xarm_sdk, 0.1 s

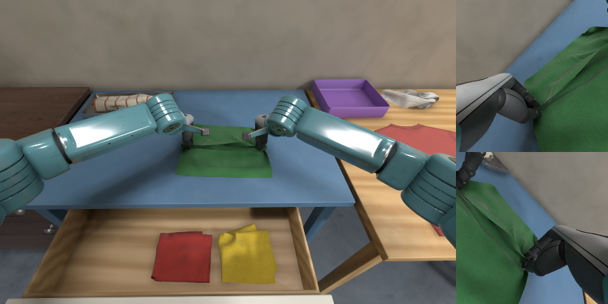R 658 -100 800, 3 1 -100, 100 9 3, 0, tips 15 34 125, 20 49 125, 5 49 126. L 665 123 796, 1 0 -100, -100 -1 -1, 0, tips 13 -35 125, 19 -50 125, 3 -50 125. Base. Head 0 47. Camera 186 0 1271, 68 0 -73, 0 -100 0
right.set_servo_cartesian([657.8, -99.5, 800.3, 178.0, -0.1, 95.4])
right.set_gripper_position(0)
right.move_thumb(15.1, 34.5, 124.7)
right.move_index(20.1, 48.5, 124.9)
right.move_middle(4.5, 49.2, 125.7)
left.set_servo_cartesian([665.3, 122.9, 796.1, -179.2, 0.0, -89.6])
left.set_gripper_position(0)
left.move_thumb(13.2, -35.3, 124.7)
left.move_index(18.8, -49.6, 125.2)
left.move_middle(3.4, -49.6, 125.0)
base.move(0.0, 0.0, 0.0)
head.move(0.1, 47.1)

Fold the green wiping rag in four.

right.set_servo_cartesian([658.2, -100.5, 815.3, 178.0, -0.1, 94.0])
right.move_thumb(16.9, 51.8, 119.1)
right.move_index(19.5, 37.4, 120.0)
right.move_middle(4.7, 42.6, 122.7)
left.set_servo_cartesian([665.0, 122.8, 810.7, -178.7, -0.1, -89.6])
left.move_thumb(16.8, -52.7, 119.0)
left.move_index(19.8, -37.9, 120.0)
left.move_middle(4.1, -46.1, 123.3)
base.move(0.0, 0.2, 0.0)
